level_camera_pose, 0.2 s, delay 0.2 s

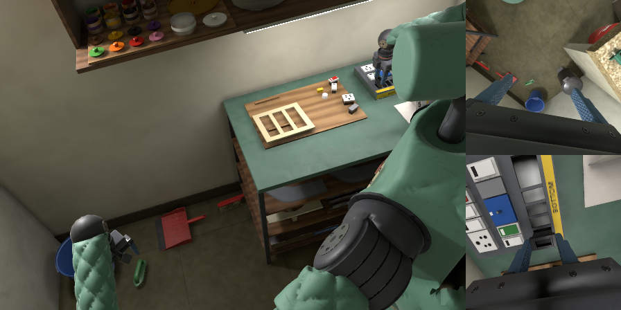R 551 1164 1385, 0 100 0, 26 0 -97, 45. L -456 982 440, 0 100 0, -65 0 -76, 110. Base. Camera 2076, -9 76 64, 99 12 0
R638791596500600500526500403045 L386745360500600500435500424110 B500500500

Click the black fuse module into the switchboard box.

R638797596500600500526500403035
